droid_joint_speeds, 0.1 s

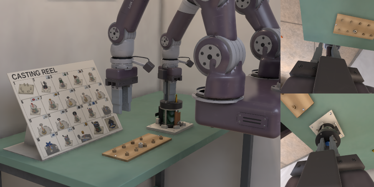R joints 7 31 28 89 0 33 -77, 468 -241 976, -1 0 -100, 93 -36 -1, 17. L joints 0 8 31 112 0 29 0, 369 190 1033, 0 0 -100, -1 -100 0, 32. Torso joints 795. Base. Camera -401 1183 1348, 57 -80 -21, -81 -58 1

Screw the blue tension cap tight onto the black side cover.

[0.01, 0.02, -0.01, -0.03, 0.01, 0.02, 0.93, 0.88, 0.00, 0.00, 0.00, 0.00, 0.00, 0.00, 0.00, 0.66, 0.000, 0.000, 0.000, 0.00]
